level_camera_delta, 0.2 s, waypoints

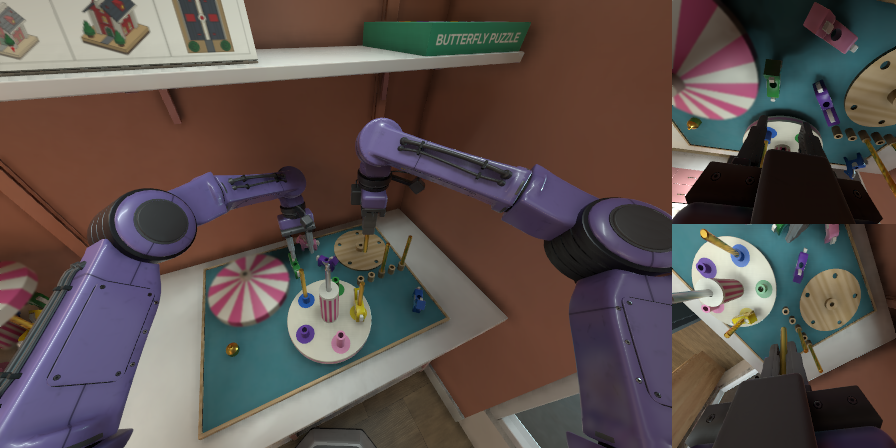R 80 376 404, 1 100 1, 4 -1 100, 11. L -103 517 450, 10 96 -26, 93 0 36, 45. Base. Camera 1427, 0 67 74, 100 0 0

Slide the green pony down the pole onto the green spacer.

R446521474500507501496 L464513528501493500500 B500500500
